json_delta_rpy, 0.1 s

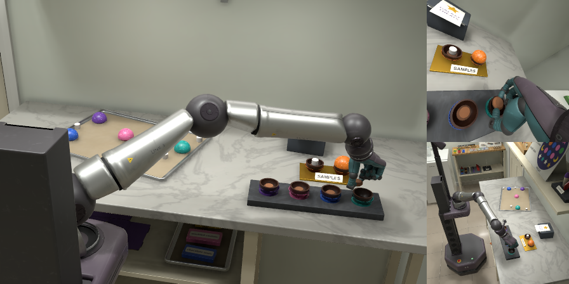R 435 -651 65, -1 1 -100, 82 -57 -1, 14, tips 17 26 106, 17 66 108, 6 43 68, -10 41 61, -22 40 55. Base. Camera -783 -416 763, 89 12 -45, 15 -99 4

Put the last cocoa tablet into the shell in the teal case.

{"arm": {"position": {"x": 0.2, "y": -2.7, "z": -2.8}, "grip": 0.13}}
